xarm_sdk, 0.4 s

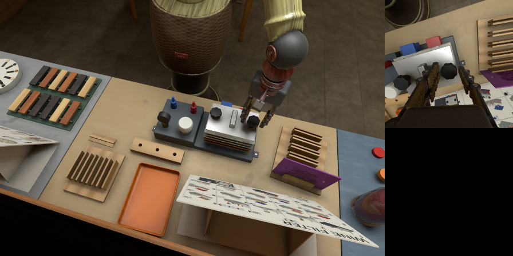R 551 338 164, 0 0 -100, 27 96 0, 46. Base. Camera 983 227 785, -49 -10 -87, -23 97 2
arm.set_servo_cartesian([551.3, 337.8, 163.7, -179.9, -0.1, 164.3])
arm.set_gripper_position(297)
base.move(0.0, 0.0, 0.0)

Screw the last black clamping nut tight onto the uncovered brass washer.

arm.set_servo_cartesian([551.9, 337.3, 163.6, -179.7, -0.2, 164.3])
arm.set_gripper_position(0)
